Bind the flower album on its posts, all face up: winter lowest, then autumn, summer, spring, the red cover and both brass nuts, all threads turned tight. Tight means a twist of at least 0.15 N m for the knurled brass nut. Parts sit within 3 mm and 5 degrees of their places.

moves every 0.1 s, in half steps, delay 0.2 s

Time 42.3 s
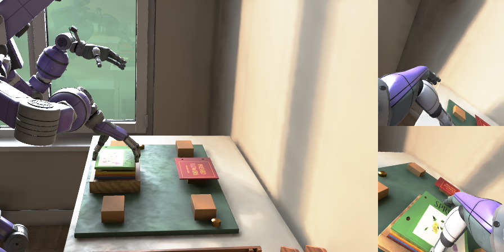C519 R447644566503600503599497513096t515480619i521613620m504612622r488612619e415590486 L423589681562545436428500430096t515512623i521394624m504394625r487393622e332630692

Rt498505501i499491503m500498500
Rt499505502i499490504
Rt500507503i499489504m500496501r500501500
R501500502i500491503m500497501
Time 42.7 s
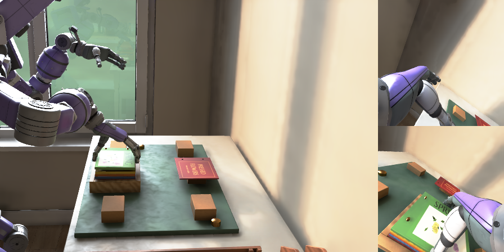C519 R447645566503600503599497513096t515480618i521613621m504612622r488613618e415590486 L423589681562545436428500430096t515512623i521394624m504394625r487393622e332630692

R500506500t500503501i500497501m500499500
R499510498501500497500t500500499i500501499m500501499
R499508498t498499499i500502499m500502499r500501499
Rt502498499i500502499m500502499r500502498
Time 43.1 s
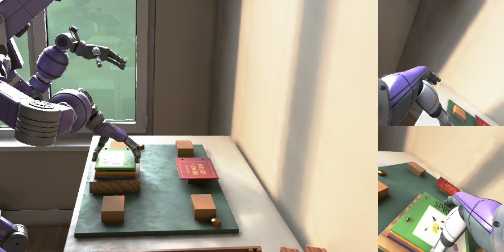C519 R447645566503600503599497513096t515479618i521613621m504612622r488614618e415590486 L423589681562545436428500430096t515512623i521394624m504394625r487393622e332630692

Rt499498498i500502498m500503498r500503497
Rt500495497i500506496m500506496r500506496
Rt497495497i500506495m500506496
Rt500498498i500504496r500504498
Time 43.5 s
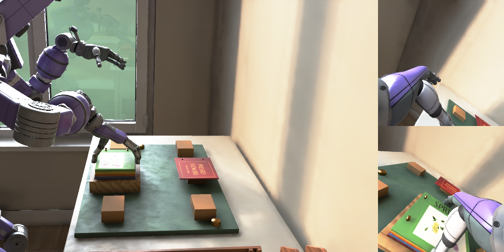C519 R447646566504600504599496513096t515477617i521616619m504615620r488615616e414591486 L423589681562545436428500430096t515512623i521394624m504394625r487393622e332630692

R500496500t501500500i500501499r500502499
R500482500
R504466500t501498499i500501499m500502498r500503498
R527456504
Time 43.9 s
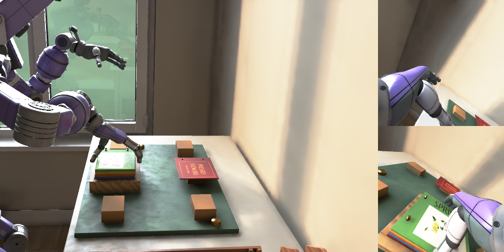C519 R447646566504600504599496513096t514473614i522621614m504621616r488621613e414591486 L423589681562545436428500430096t515512623i521394624m504394625r487393622e332630692

R557454508e514476514
R582474512e521480520
R593496514498500501500
R599506513
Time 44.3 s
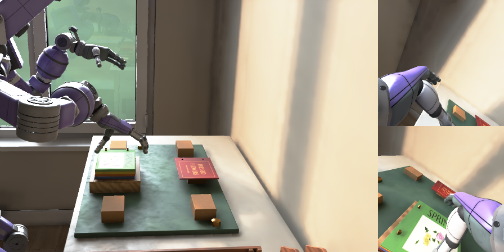C519 R453637567504600504599496513096t515471613i522622614m504622615r488623611e416587487 L423589681562545436428500430096t515512623i521394624m504394625r487393622e332629691

R601504513
R601506513
R599506513497500499500
R599506513
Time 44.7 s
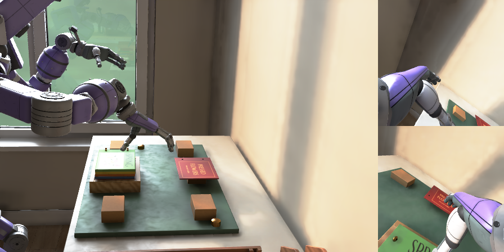C519 R474637570503600503599497513096t515471613i522622613m504623615r488624611e422587494 L423589681562545436428500430096t515512623i521394624m504394625r487393622e332630692

R599506513
R595506513499500498500
R590506511
R572504509
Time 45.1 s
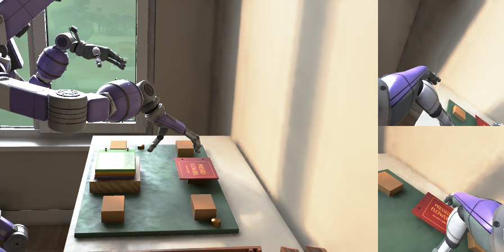C519 R495638573502600501599497513096t515471613i522622613m504623615r488624611e428588505 L423589681562545436428500430096t515512623i521394624m504394625r487393622e332630692

R547504506497500499500
R523502504
hold
hold
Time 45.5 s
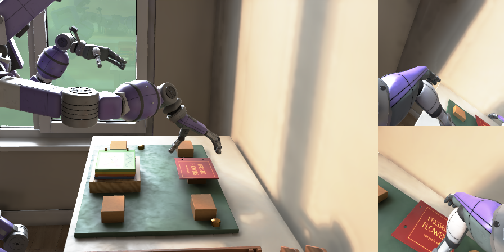C519 R511639575502600500599498513096t515471613i522622613m504623615r488624611e432588517 L424589681562545436428500430096t515512623i521394624m504394625r487393622e332630692

hold
R501522497
R501544497
R499560498
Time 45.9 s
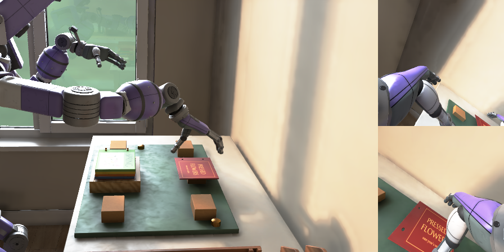C519 R511639575503600500599497513096t515471613i522622613m504623615r488624611e433588518 L423589681562545436428500430096t515512623i521394624m504394625r487393622e332630692

R499562498t500503502i499498502m500498502r500496503
R500548500t500505503i499493506m500492506r500494504
R500530500m500495503r500494504
R500512500t500503502i500494504m500495504r500494504
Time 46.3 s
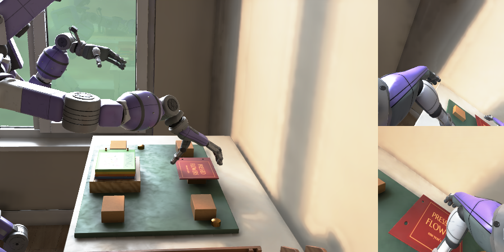C519 R511650575502600500599498513096t515472613i521622614m504622615r488623612e432593519 L423589681562545436428499430096t515512623i521394624m504394625r487393622e332630692

R500504500t500500501m500498501r500495504
Rt500507503i500491504m500497501r500493504
Rt501519507i500484505m500494501r500495503
R498498501t501527508i500481506m500492501r500494502
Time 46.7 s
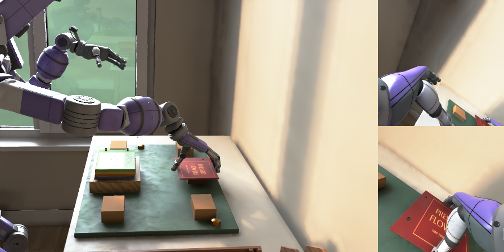C519 R511654575503600500599497513096t515475616i521616618m504616620r488616617e432595519 L423589681562545436428500430096t515512623i521394624m504394625r487393622e332630692

R498480501t501523507i500483505
R500456500t500525507i500482506m500492503
R495424498t499523507i500483506
R481408496t498521506i500484505m500493502r500497501
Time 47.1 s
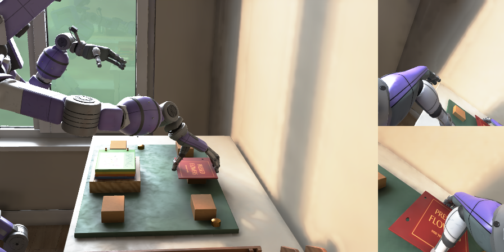C519 R511653575503600500599497513096t516477617i521614620m504613620r488613618e432594519 L424589681562545436428500430096t515512623i521394624m504394625r487393622e332630692

R448430488t498518505i500485505m500494501e487462449
R416464481t498515505i500487505m500496501e475476430
R397488477t498513504i500489504r500497501e466490423
R393500477t498511503e465496430
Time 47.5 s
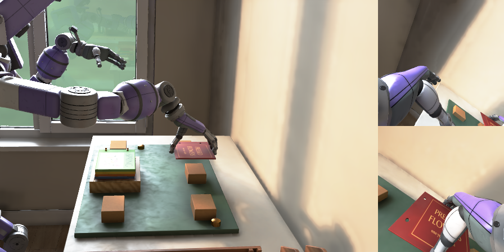C519 R506637574503600500599497513096t516478618i521614620m504613621r488613618e431587513 L424589681562545436428499430096t515512623i521394624m504394625r487393622e332630692

R389506478t498509503i500490504m500496501r500498501
R391506478t498508503
R391506478t498506502i499491504m500496501
R391506478t498506502m501497501r501497501
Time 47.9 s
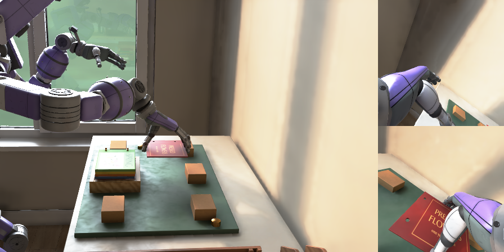C519 R484636569504600500599496513096t516478618i521615620m504614621r488614618e424586497 L423589681562545436428499430096t515512623i521394624m504394625r487393622e332630692

R391506478t498505502i500492503
R398506479501502502500t498504501
R419506484t498503501i500493503
R446504488i499494502m500498500r500498501
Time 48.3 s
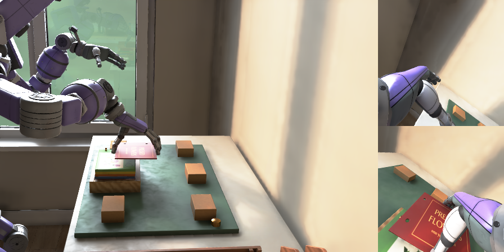C519 R460636563504600500599496513096t515477617i521615620m504614621r488614618e415586486 L423589681562545436428500430096t515512623i521394624m504394625r487393622e332630692

R472502494
Rt499503500
Rt499503501i500493503r500497501
Rt499505502i500491504m500496501
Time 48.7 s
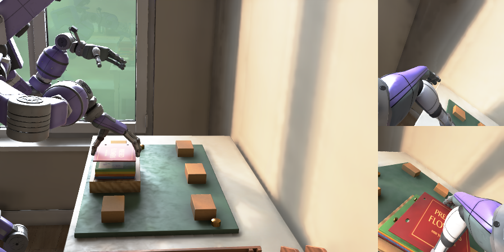C519 R448637561503600500599497512096t515477617i521615620m505614621r488614618e411587482 L423589681562545436428500430096t515512623i521394624m504394625r487393622e332630692

R501502502t498508502i500489504m500495501r500496501
R500506511t498508503
R499510520503498501500t499507502i499491503m500496501r500497501
R499514524504498500500t499505502e514502514
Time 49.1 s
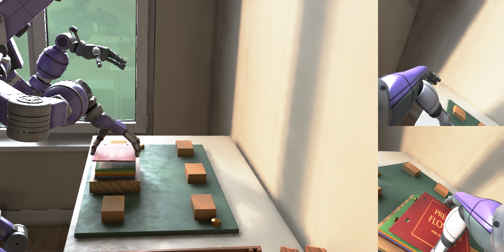C519 R448637561503600500599497512096t515477617i521615620m504614621r488614618e411587482 L423589681562545436428500430096t515512623i521394624m504394625r487393622e332630692

R499516524504500499500t499506502r500498501
R498512516
R498508507t498506502
R499508503
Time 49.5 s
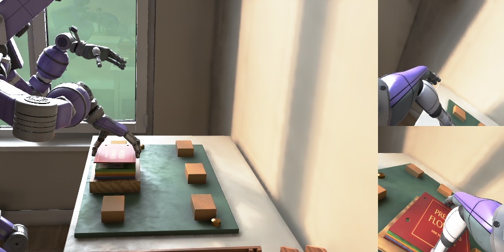C519 R447640565503600503599497513096t516478617i521615620m504614621r488614618e414588485 L423589681562545436428500430096t515512623i521394624m504394625r487393622e332629692

R500512500
R500516500
R500516500
R500510500
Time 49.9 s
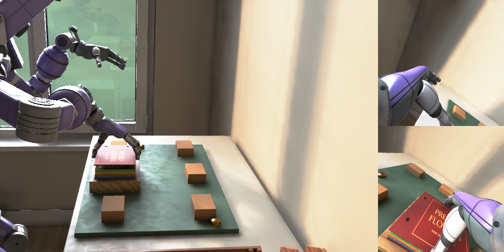C519 R447642566503600503599497513096t515478617i521615619m504614621r488614618e415589486 L423589681562545436428500430096t515512623i521394624m504394625r487393622e332629692

hold
hold
R500500500
R501498502497498499500
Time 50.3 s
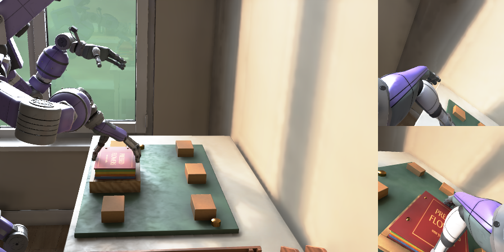C519 R447644566503600503599496513096t515478617i520615619m504614621r488614618e415590486 L423589681562545436428500430096t515512623i521394624m504394625r487393622e332629692

hold
R503500501498500501500
hold
R498500501
hold
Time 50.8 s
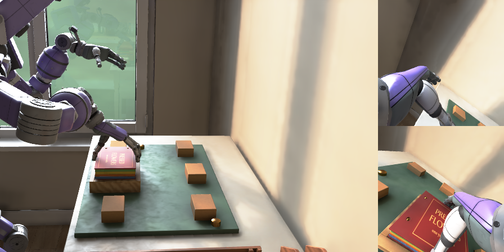C519 R447644567503600502599497514096t515478617i520615619m504614621r488614618e415590487 L423589681562545436428500430096t515512623i521394624m504394625r487393622e332630692

hold
R497500499
R499500498
R501502497
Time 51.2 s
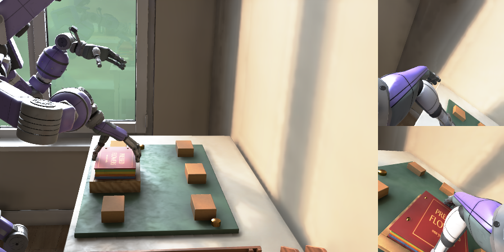C519 R447644567503600502599497513096t515478617i520615619m504614621r488614618e416590487 L424589681562545436428500430096t515512623i521394624m504394625r487393622e332630692

Ri501490504m500495501r500497501
R503502501
R501504502
hold
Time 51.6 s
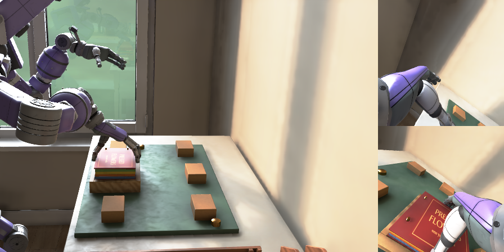C519 R447645566503600501599497513096t515478617i521615619m504614621r488614618e415590486 L423589681562545436428500430096t515512623i521394624m504394625r487393622e332630692

hold
R500500500t500504502i500493503m500497501r500498501
Rt499501500i500498501m500499500r500499500
R501498502t500499500i500501500m500501500r500501500
Rt501499499i500501499m500501499r500502499
Rt499498499i500501499m500502499r500502499
Rt501498498i500502498m500502498r500502498
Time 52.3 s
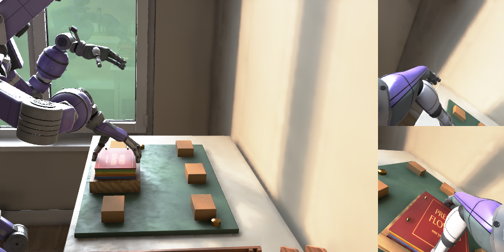C519 R447645567503600501599497513096t515477617i521617619m504615621r488615618e416590487 L423589681562545436428500430096t515512623i521394624m504394625r487393622e332630692

Rt501495496i500507494m500506495r500507495
Rt499494496m500506495r500507494
Rt499497497i500504496m500505496
Rt499500499i500501499
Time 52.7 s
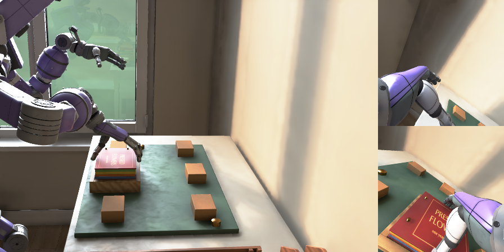C519 R447645567503600501599497513096t516472614i521620615m504619617r488620614e416590487 L423589681562545436428500430096t515512623i521394624m504394625r487393622e332629692

R499490498t500501501
R499470498
R500456500
R501452502
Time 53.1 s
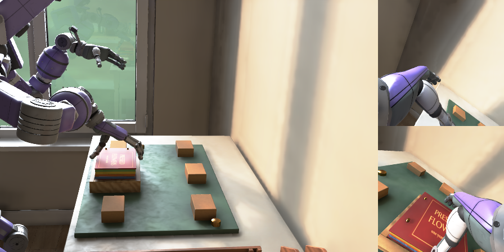C519 R447643566503600501599497513096t515471613i521623613m504622614r488623611e416589487 L424589681562545436428500430096t515512623i521394624m504394625r487393622e332630692

R500464500
R500484500
hold
R500500500
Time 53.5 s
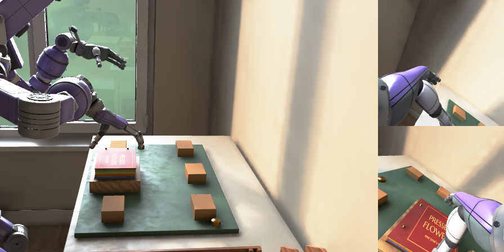C519 R447635566503600501599497513096t515471613i521623613m504623614r488623611e416586486 L423589681562545436428500430096t515512623i521394624m504394625r487393622e332629692

hold
Ri499499501m500499501
Rt501504502i498495504m499488503r500491504
Rt502509506i496489508m500445495r500459506
Rt500514508i495485509m501429475r501424481
Rt498514507i496487507m502440461r502429456
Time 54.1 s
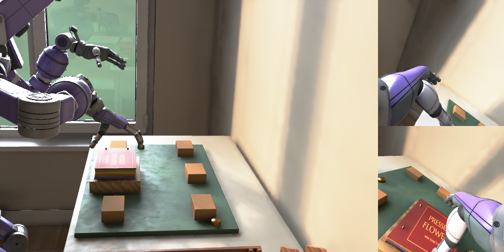C519 R447634566503600501599497513096t515472614i520620615m504615617r488619613e416586486 L423589681562545436428500430096t515512623i521394624m504394625r487393622e332630692

Rt501509505r501459455
hold
Rt501501501m501498493r501498493
Rm501499495r501500494
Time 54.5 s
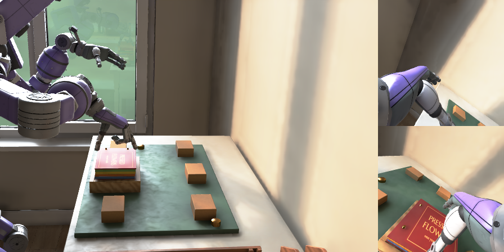C519 R447634566503600501599497513074t515487623i515606624m505545581r489541574e416586486 L423589681562545436428500430096t515512623i521394624m504394625r487393622e332630692

R509500495t499511501i500495501
R523500481500502500500t499512502i500490502m500499498
R542500465501506502500t500514501i500488501
R561500447501508502500i500487500
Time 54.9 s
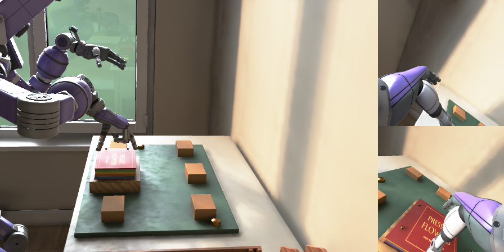C519 R448634566503600501599497513067t515491624i515602625m506544575r490540567e415586486 L423589681562545436428500430096t515512623i521394624m504394625r487393622e332629692

R574500437500508500500t500505500i500488500
R581500432500508500500i500488500
R581498432500508500500t500501498i500487500
R579500431500508500500t500507499i500490500e487490488
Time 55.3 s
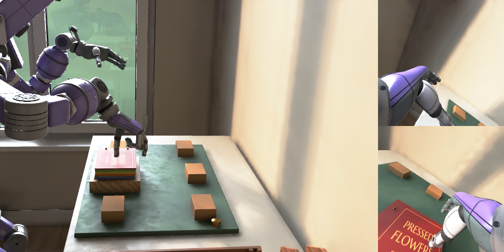C519 R462635554502600501600498508046t515504626i515586625m506543574r490540566e410585481 L423589681562545436428500430096t515512623i521394624m504394625r487393622e332630692

R579500431498508501500t500511500i500495500
R580498431498508501500t500511500i500498500
R581500432500508500500t499500500
R579502433499510498500t500506500i500490499m500500499r500500499
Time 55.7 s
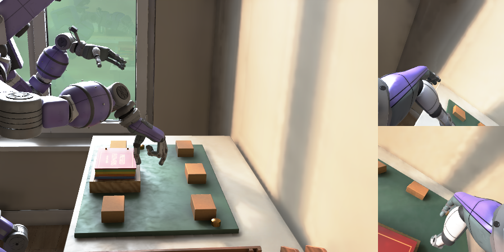C519 R480634539501600501600499502033t515511624i515575625m506543574r490540566e408584478 L423589681562545436428500430096t515512623i521394624m504394625r487393622e332630692

R577500434499510498500t500501500i500499500m500501500r500499500
R580500435500508500500t501505500m500501500
R581500432500508500500t500504500i500501500m500500501
R581500432497508499500t500503500i500502500
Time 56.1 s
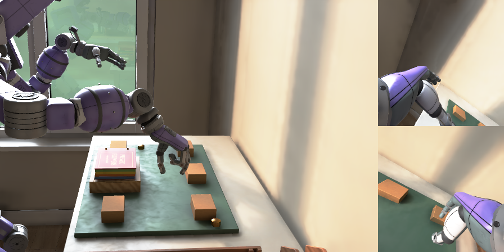C519 R497634525501600501600499495027t515516625i515571625m506544574r490540566e410584481 L423589681562545436428500430096t515512623i521394624m504394625r487393622e332630692

R578504436497508499500r500501500
R576510436500510500500
R568530444500508500500
R557556454499506498500
